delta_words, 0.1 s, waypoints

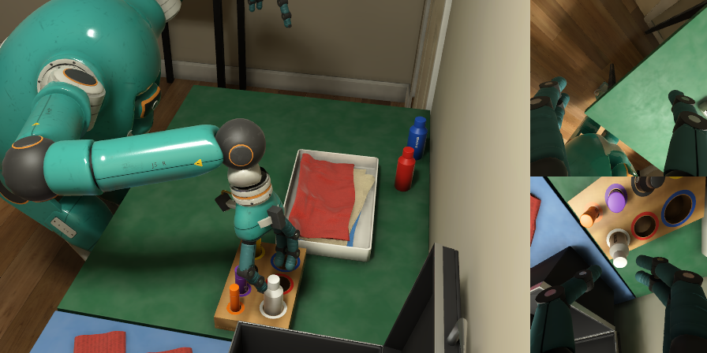R 11 726 684, 20 97 -12, 60 -3 80, 44, tips 0 -31 145, 12 30 146, -12 30 147. L 13 644 1500, 8 100 -2, 54 -6 -84, 126, tips 0 75 145, 12 -74 146, -12 -74 146. Base. Camera 847, 0 62 79, 100 0 0

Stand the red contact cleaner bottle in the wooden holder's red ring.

R right 3 away 4 tipaway 0 open 2t500496500i500504500m500504500 L right 0 tipaway 0t500501500i500500500m500500500 B500500500
